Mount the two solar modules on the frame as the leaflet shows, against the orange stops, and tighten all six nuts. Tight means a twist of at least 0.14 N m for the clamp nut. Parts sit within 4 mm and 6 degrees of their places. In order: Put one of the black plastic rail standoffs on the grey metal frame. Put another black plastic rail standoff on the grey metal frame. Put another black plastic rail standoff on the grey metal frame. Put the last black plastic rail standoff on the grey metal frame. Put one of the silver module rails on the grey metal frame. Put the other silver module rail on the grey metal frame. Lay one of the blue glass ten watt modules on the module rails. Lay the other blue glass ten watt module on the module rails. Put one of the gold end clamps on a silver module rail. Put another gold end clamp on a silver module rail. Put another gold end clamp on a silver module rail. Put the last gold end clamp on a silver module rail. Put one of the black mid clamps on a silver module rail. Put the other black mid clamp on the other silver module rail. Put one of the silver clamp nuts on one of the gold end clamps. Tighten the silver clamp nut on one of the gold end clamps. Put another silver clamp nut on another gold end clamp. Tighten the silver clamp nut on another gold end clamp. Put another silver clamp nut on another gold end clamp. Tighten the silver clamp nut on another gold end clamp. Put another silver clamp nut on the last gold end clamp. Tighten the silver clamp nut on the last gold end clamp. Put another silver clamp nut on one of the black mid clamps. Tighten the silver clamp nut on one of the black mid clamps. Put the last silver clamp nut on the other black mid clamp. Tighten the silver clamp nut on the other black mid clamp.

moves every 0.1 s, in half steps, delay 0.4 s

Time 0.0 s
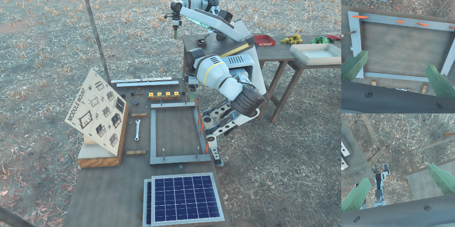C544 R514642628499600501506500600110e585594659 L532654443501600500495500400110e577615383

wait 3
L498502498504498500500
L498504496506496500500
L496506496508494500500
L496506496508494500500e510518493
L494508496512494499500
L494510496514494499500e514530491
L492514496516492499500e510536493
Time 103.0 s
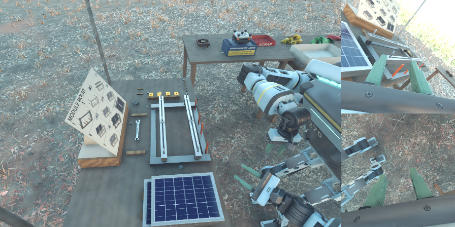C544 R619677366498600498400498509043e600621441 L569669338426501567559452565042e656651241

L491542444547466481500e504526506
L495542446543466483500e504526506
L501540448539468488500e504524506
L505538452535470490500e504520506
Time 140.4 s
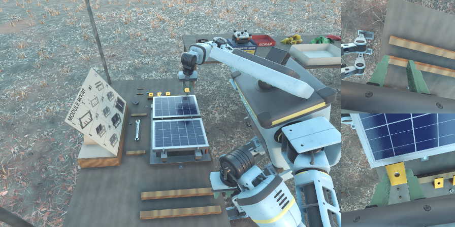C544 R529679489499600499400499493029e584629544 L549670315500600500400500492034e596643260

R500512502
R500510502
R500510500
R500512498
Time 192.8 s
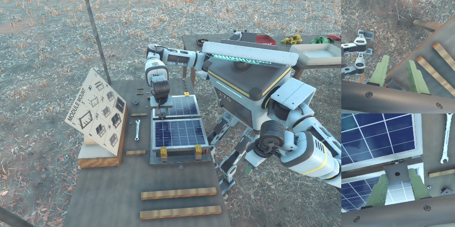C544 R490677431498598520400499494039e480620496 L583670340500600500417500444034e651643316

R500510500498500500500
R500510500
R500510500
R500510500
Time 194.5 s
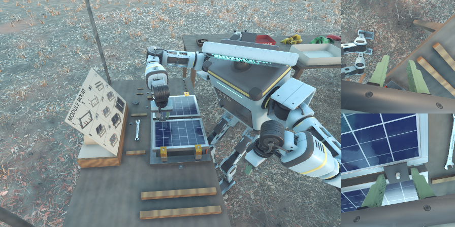C544 R490684431498598518400499493048e480624497 L583670340500600500417500444034e651643316

R433512588492524500500
R433514588494524500500
R433516584494526500500e521516583
R435522584494526502500e525514579
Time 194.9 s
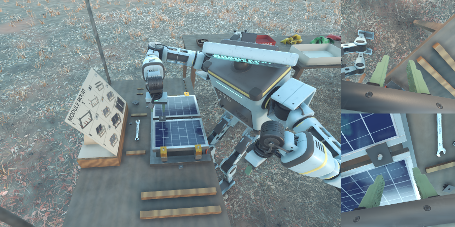C544 R483678441500599515400499505054e480621507 L583670340500600500417500444034e651643316

R433526584494526504500e526518573
R435532584494526502500e526520565
R435536584494526502500
R437540580494524504500
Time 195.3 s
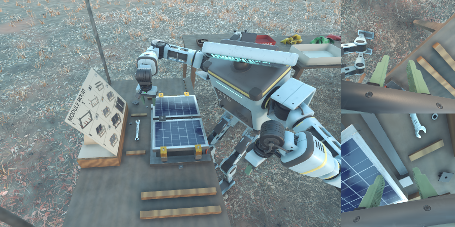C544 R468681460502600509403500524054e483626527 L583670340500600500417500444034e651643316

R435542582494526504500
R437540580494526504500
R442538574494522504500
R463536548496514502500
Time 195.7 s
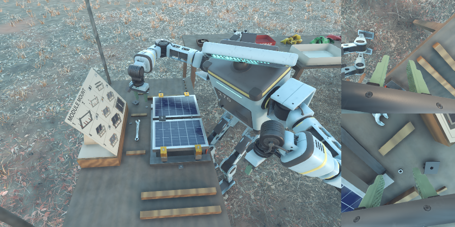C544 R454688478502600504409500542054e489630542 L583670340500600500417500444034e651644316

R481530523498508502500
R494518506
hold
hold
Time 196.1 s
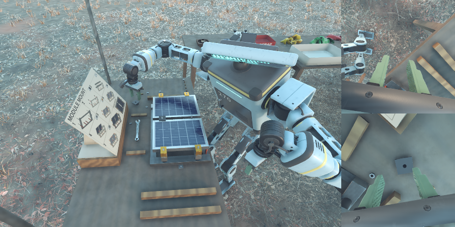C544 R441697494500600500418500557054e494634549 L583670340500600500417500444034e651644316

hold
hold
hold
R500498498
hold
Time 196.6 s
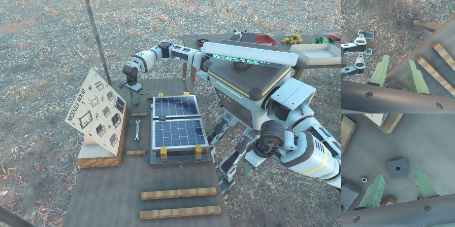C544 R440700496499600499419500559054e494636550 L583670340500600500417500444034e651644316

R500500498
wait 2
R500516500
R500530500
R500534502e494500492
R500528502
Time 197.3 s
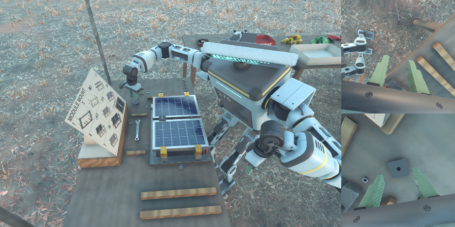C544 R440700495499600499419500559054e494636550 L583670340500600500417500444034e651644316

R500522500
R500518500
R500510500
hold
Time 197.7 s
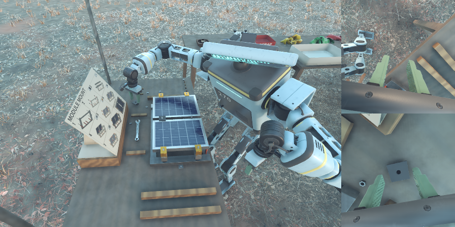C544 R440705495499600500419500559054e494636549 L583670340500600500417500444034e651644316

hold
R500500500500500498460
R500500500500500498460
R498500500500498500460
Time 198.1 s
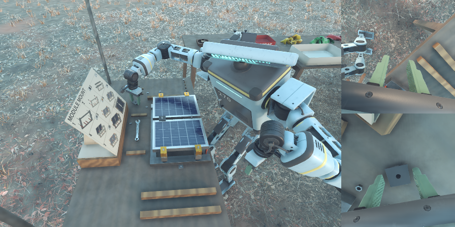C544 R440709495499600499419500559054e493637549 L583670340500600500417500444034e651643316

R500500500500498500460
R500500500500500500500
hold
hold
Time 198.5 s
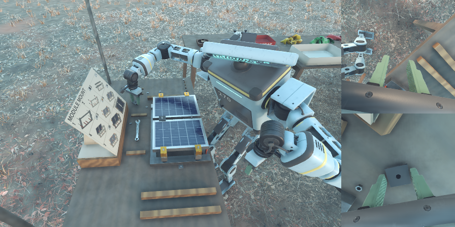C544 R440709495500600499419500559040e493637549 L583670340500600500417500444034e651643316

R500474498
R504444496
R521424485500496500500
R540418472500492500500
R562426458500486500500
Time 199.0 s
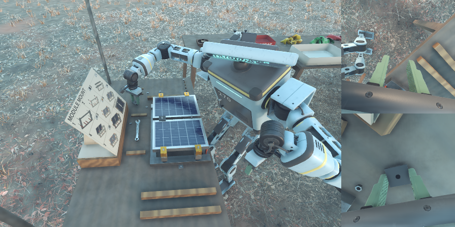C544 R440709495500600499419500558039e493637549 L583670340500600500417500444034e651643316

R575438450500484498500
R581448445500484498500
R583452443500482498500e495480490 Le500498500
R587458441500482500500
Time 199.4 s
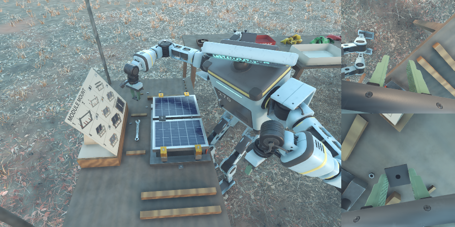C544 R444695492499600499417500556039e495634551 L583670340500600500417500444034e651643316

R589466441500482500500
R589476439500480498500
R591484439500480498500
R593490438500480498500e475480453
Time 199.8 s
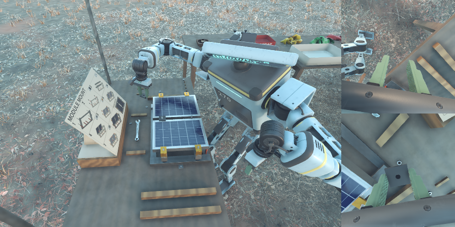C544 R461683481499600499411500545039e495631551 L583670340500600500417500444034e651643316

R594492436500480498500e473474444
R592492436500480498500e472472430
R593494438500480500500
R593492438500480500500
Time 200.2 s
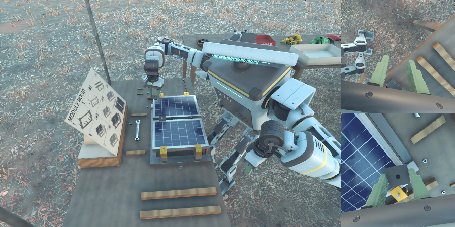C544 R480677468499600500405499532039e491628544 L583670340500600500417500444034e651643316

R593492438500482498500
R592494436500482498500
R590494437498480498500e492470392
R589492439498480500500
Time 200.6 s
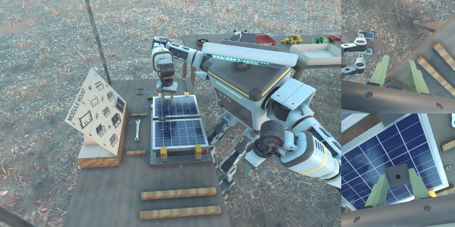C544 R500675455499600500402499517039e485622530 L583670340500600500417500444034e651644316

R583494445500482500500
R558508463500488498500
R529518480
R508516494
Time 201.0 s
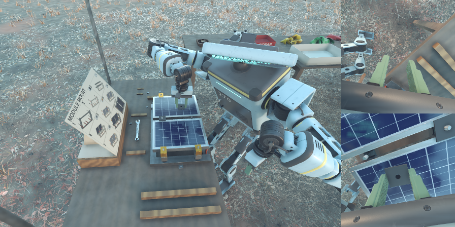C544 R520674441499600500400499503039e481617507 L583670340500600500417500444034e651643316

hold
hold
hold
R500502500500498500500
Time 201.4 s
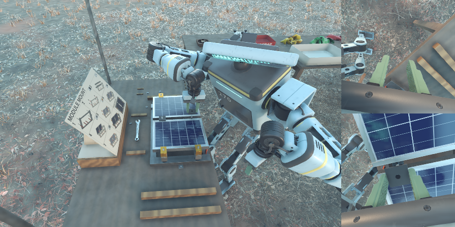C544 R533675433500600500400500494039e482615491 L583670340500600500417500444034e651643316

R500506500
R500510500
R500512500
R500512500
R500512500
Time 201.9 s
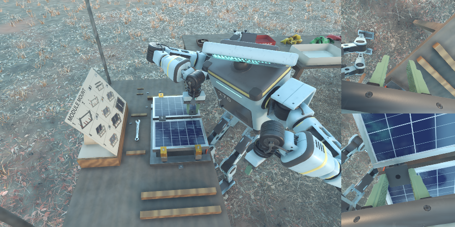C544 R533676432500600499400500494039e482615490 L583670340500600500417500444034e651643316

R500510500498500502500
R500510500
R500510500
R500512500
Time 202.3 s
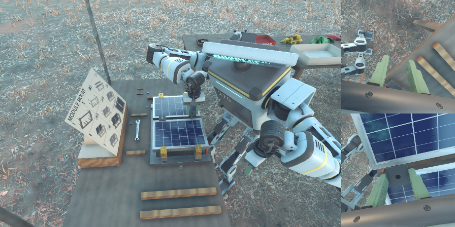C544 R533678432500600499400500493039e482617490 L583670340500600500417500444034e651643316

R500512500
R500512500
R500510502
R500510500
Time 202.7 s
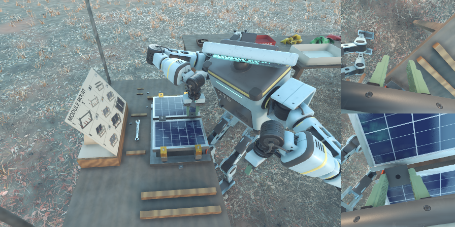C544 R533681432499600499400499493039e482618489 L583670340500600500417500444034e651643316

R498510500e500500500
R500510500e500498500
R500508500500498500510
R500504500500498500509
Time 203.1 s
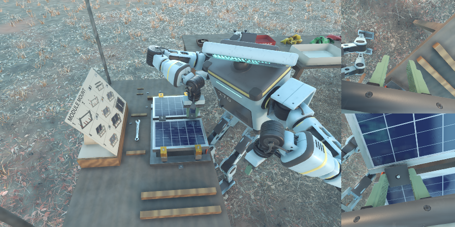C544 R533683432499600499400499493039e481619489 L583670340500600500417500444034e651643316

R500502500500500500500
hold
hold
hold
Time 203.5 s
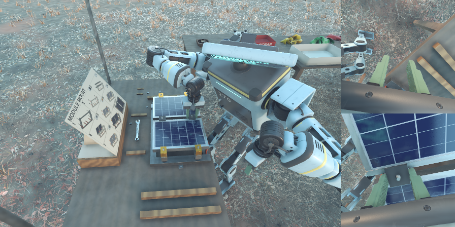C544 R533685432499600499400499493040e481620489 L583670340500600500417500444034e651644316

R496478502
R490456507500498500479
R473460518500486500500
R456478533500474500500
R441494546500468500500
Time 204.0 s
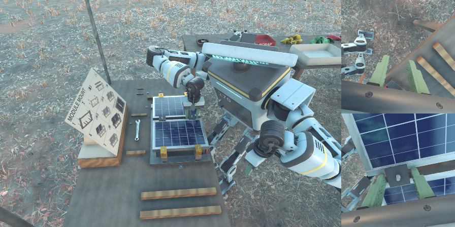C544 R533685432499600499400499493048e481620489 L583670340500600500417500444034e651644316

R429500552500464500500e500516598
R421504557500464500500
R417504559500466500500
R417506561502466500500
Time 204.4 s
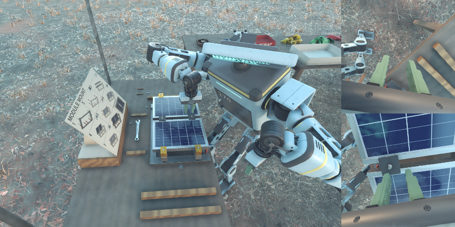C544 R527678436499600499401499483027e481618498 L583670340500600500417500444034e651644316

R419504559502464500500
R421504559500462502500
R421504557500462502500e530512572
R419504559500464500500
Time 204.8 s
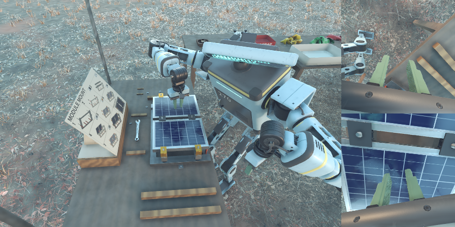C544 R511679448500600498409499459027e482623520 L583670340500600500417500444034e651643316

R417504559500464500500
R417506559500464502500
R419506559500462502500
R427506554500462502500
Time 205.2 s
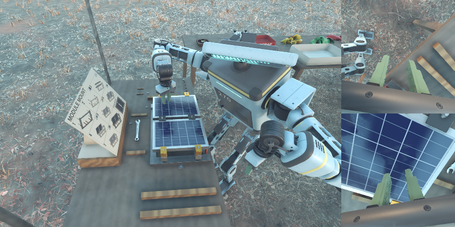C544 R494679461500600499423499436027e488628538 L583670340500600500417500444034e651643316

R435510548500464502500
R442532541502470502500
R452554535502476502500
R465578526500482500500
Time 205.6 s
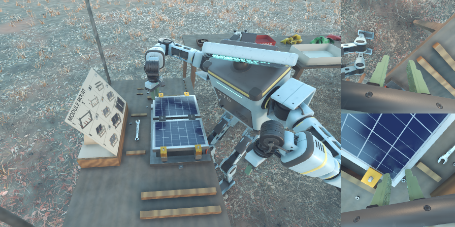C544 R476680474500600499443499418027e494631549 L583670340500600500417500444034e651643316

R479588517500490500500e500510502
R488572509500496502500e500508500
R496542500
R500522500
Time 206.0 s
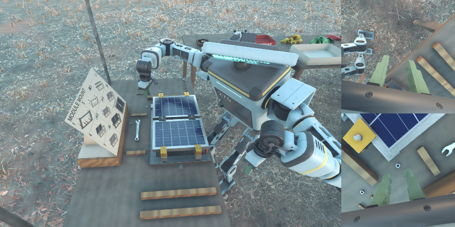C544 R464687483499600500463500407027e496634553 L583670340500600500417500444034e651643316

hold
hold
hold
R500518500
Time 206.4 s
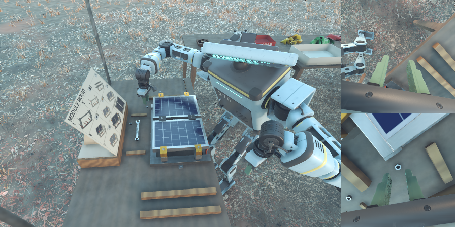C544 R461702486499600500468500405027e496636553 L583670340500600500417500444034e651643316

R500534500
R500538500
R498530500
R500526500
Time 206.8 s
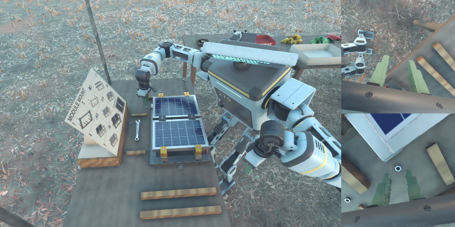C544 R460703485499600500467499405027e496636553 L583670340500600500417500444034e651643316

R500520500498500500500
R500512500
hold
hold
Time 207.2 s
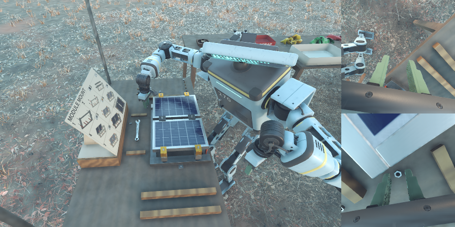C544 R460710486499600500467499405027e496638552 L583670340500600500417500444034e651643316

R500500500500500500473
hold
hold
hold
hold
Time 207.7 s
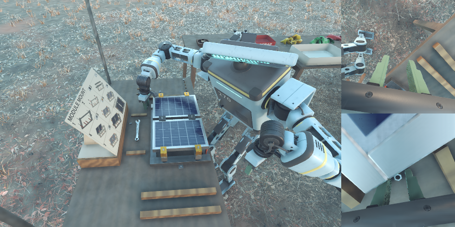C544 R460712485499600499467499405027e496639552 L583670340500600500417500444034e651643316

hold
R500474500
R500446498
R503420486500498500500
R508408471502494498500
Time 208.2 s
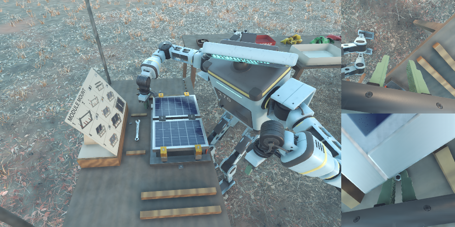C544 R460712485499600499467499405012e496639552 L583670340500600500417500444034e651643316

R513408453502488500500e481472475
R518418437500484500500e471468458
R523434420500480500500
R527452410500478498500
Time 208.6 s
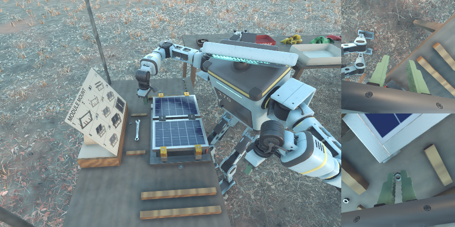C544 R461700484499600499468499405012e496637553 L583670340500600500417500444034e651643316

R530468402500478498500
R530480398500478500500
R530488398500476500500e467482412
R532492398500474500500e475482407
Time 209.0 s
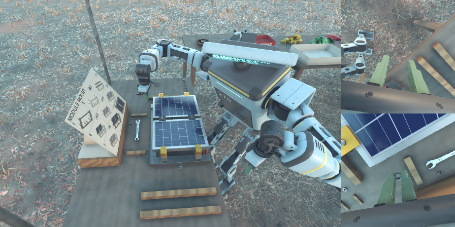C544 R465683469499600499481499402012e491631545 L583670340500600500417500444034e651643316

R532492398498476500500e480486405
R532492396498476500500e484490403
R530492396498476500500e490488400
R530492396500474500500
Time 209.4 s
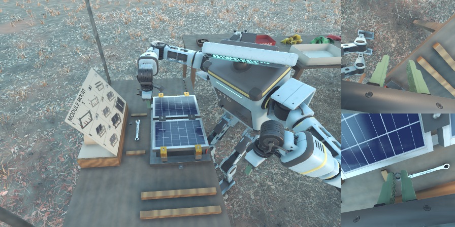C544 R472679448500600500498500400012e483627526 L583670340500600500417500444034e651643316

R530492398500474500500
R532494398500476500500
R532492398498476502500
R532490398498476502500e524492404
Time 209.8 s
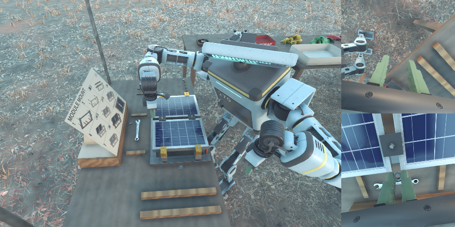C544 R478677425500600499517499401012e479625505 L583670340500600500417500444034e651643316

R532490396498476500500e534490400
R530490398500476500500
R530492400498476500500
R527498410498478502500
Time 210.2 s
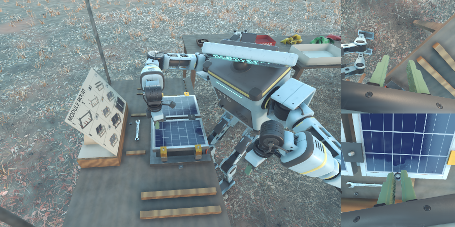C544 R485676403500600500535500406012e482624483 L583670340500600500417500444034e651643316

R518506439498484502500
R508518469
R500516492500498500500
hold
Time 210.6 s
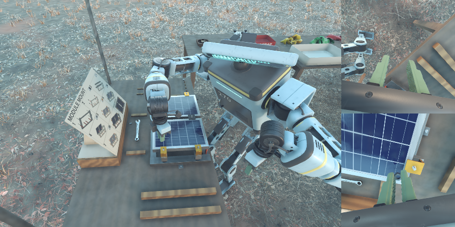C544 R492674382500600500551500414012e490624461 L583670340500600500417500444034e651643316

R500500500
hold
hold
R500504500
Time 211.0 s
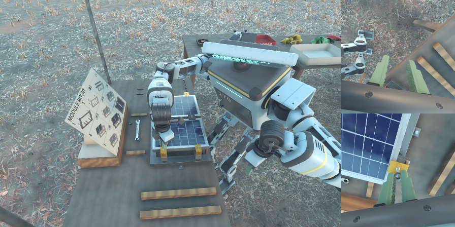C544 R494676375500600500555500417012e495626452 L583670340500600500417500444034e651643316

R500508500
R500512500
R500512500
R500510500498500500500
R500510500
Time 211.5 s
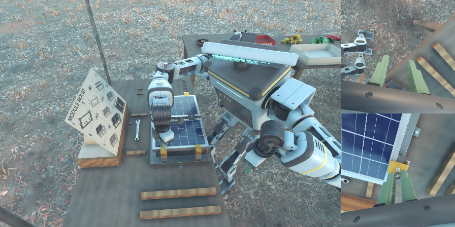C544 R494677375500600500555500417012e495626452 L583670340500600500417500444034e651643316

R500510500e498500504
R500510500e500498500
R500510500
R500512500
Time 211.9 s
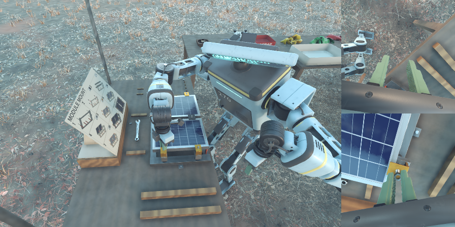C544 R494679375500600499555499417012e495627453 L583670340500600500417500444034e651643316

R500512500
R500510500
hold
hold
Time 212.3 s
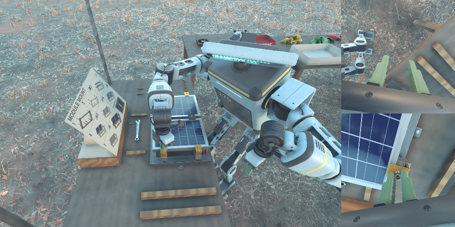C544 R494682375499600499555499417012e495628453 L583670340500600500417500444034e651643316

R500500500
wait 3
R500502500500546500500
R502504498500592500500
R502504498500610500500e502498498
R502504498500610500500
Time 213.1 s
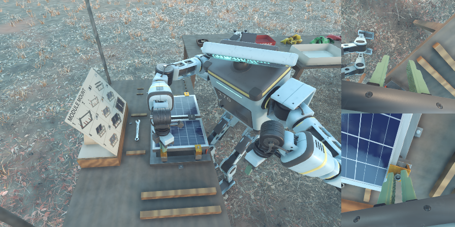C544 R494683375500600499555499417012e495628453 L583670340500600500417500444034e651643316

R502504498500612498500e502492498
R502504498500610498500
R502504498500610500500
R502504498500612500500e502494498
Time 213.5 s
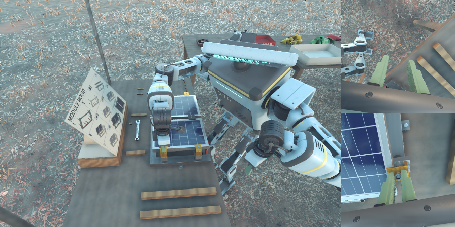C544 R494683375499600499506499400012e495628453 L583670340500600500417500444034e651643316

R500504498500612500500
R500504498500612498500
R500504498498610498500e500494498
R500504498498612500500
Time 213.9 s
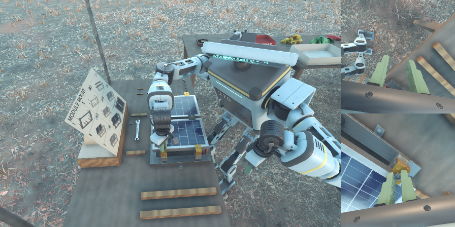C544 R494683375499600499431499428012e495627453 L583670340500600500417500444034e651643316

R500504498500612500500
R500504498500610498500e502494498
R500504498500610500500
R500504498500612500500
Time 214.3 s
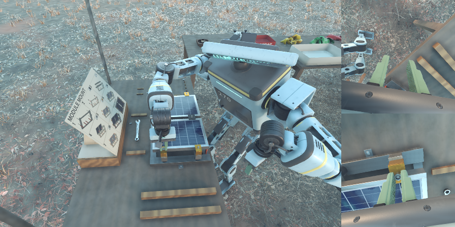C544 R494683376500600499400500501012e495626453 L583670340500600500417500444034e651643316

R500504498498612500500e500492502
R500504498498612500500
R500504498500612500500e504490498
R498504498500612498500
